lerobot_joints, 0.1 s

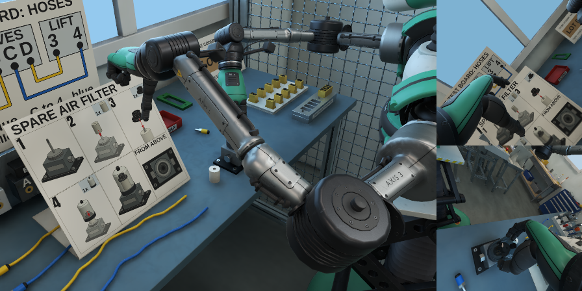R joints 91 19 -75 79 111 -82 -59, 472 53 119, 2 -2 -100, -46 89 -3, 55, tips 17 11 124, 24 81 125, 6 81 125, -10 43 56, -22 42 50. L joints 93 72 -61 99 90 -53 -8, 599 291 290, 42 -9 -90, -76 52 -40, 96, tips 15 12 123, 24 -105 124, 6 -106 125, -10 -40 67, -22 -39 60. Torso joints 231. Base. Camera 159 839 627, 35 -75 -56, -91 -42 -1
{"right_j1.pos": 91.1, "right_j2.pos": 18.8, "right_j3.pos": -75.3, "right_j4.pos": 78.9, "right_j5.pos": 111.0, "right_j6.pos": -81.7, "right_j7.pos": -58.5, "right_grip.pos": 57, "right_thumb_x.pos": 16.6, "right_thumb_y.pos": 10.7, "right_thumb_z.pos": 124.4, "right_index_x.pos": 23.7, "right_index_y.pos": 80.9, "right_index_z.pos": 125.5, "right_middle_x.pos": 6.2, "right_middle_y.pos": 80.9, "right_middle_z.pos": 125.3, "right_ring_x.pos": -9.7, "right_ring_y.pos": 43.0, "right_ring_z.pos": 55.7, "right_little_x.pos": -21.8, "right_little_y.pos": 42.0, "right_little_z.pos": 50.5, "left_j1.pos": 93.1, "left_j2.pos": 71.5, "left_j3.pos": -61.0, "left_j4.pos": 99.3, "left_j5.pos": 90.4, "left_j6.pos": -52.9, "left_j7.pos": -7.5, "left_grip.pos": 100, "left_thumb_x.pos": 15.1, "left_thumb_y.pos": 12.3, "left_thumb_z.pos": 123.0, "left_index_x.pos": 23.7, "left_index_y.pos": -105.4, "left_index_z.pos": 124.3, "left_middle_x.pos": 5.9, "left_middle_y.pos": -106.1, "left_middle_z.pos": 125.3, "left_ring_x.pos": -10.2, "left_ring_y.pos": -40.2, "left_ring_z.pos": 66.5, "left_little_x.pos": -21.6, "left_little_y.pos": -39.0, "left_little_z.pos": 59.6, "t1.pos": 230.5, "forward.pos": 0.0, "left.pos": 0.0, "turn_left.pos": 0.0}

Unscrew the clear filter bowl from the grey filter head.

{"right_j1.pos": 93.3, "right_j2.pos": 28.3, "right_j3.pos": -79.3, "right_j4.pos": 94.9, "right_j5.pos": 100.2, "right_j6.pos": -64.8, "right_j7.pos": -24.2, "right_grip.pos": 74, "right_thumb_x.pos": 15.5, "right_thumb_y.pos": 3.0, "right_thumb_z.pos": 124.4, "right_index_x.pos": 23.6, "right_index_y.pos": 88.9, "right_index_z.pos": 125.4, "right_middle_x.pos": 6.2, "right_middle_y.pos": 88.3, "right_middle_z.pos": 125.3, "right_ring_x.pos": -9.7, "right_ring_y.pos": 40.9, "right_ring_z.pos": 61.3, "right_little_x.pos": -20.8, "right_little_y.pos": 39.4, "right_little_z.pos": 55.6, "left_j1.pos": 93.2, "left_j2.pos": 71.5, "left_j3.pos": -60.9, "left_j4.pos": 99.2, "left_j5.pos": 90.5, "left_j6.pos": -53.0, "left_j7.pos": -7.6, "left_grip.pos": 100, "left_thumb_x.pos": 15.0, "left_thumb_y.pos": 12.0, "left_thumb_z.pos": 123.1, "left_index_x.pos": 23.8, "left_index_y.pos": -105.4, "left_index_z.pos": 124.3, "left_middle_x.pos": 5.5, "left_middle_y.pos": -106.2, "left_middle_z.pos": 125.3, "left_ring_x.pos": -10.2, "left_ring_y.pos": -40.3, "left_ring_z.pos": 66.3, "left_little_x.pos": -21.0, "left_little_y.pos": -39.2, "left_little_z.pos": 59.5, "t1.pos": 229.5, "forward.pos": -0.2, "left.pos": -0.1, "turn_left.pos": 0.0}
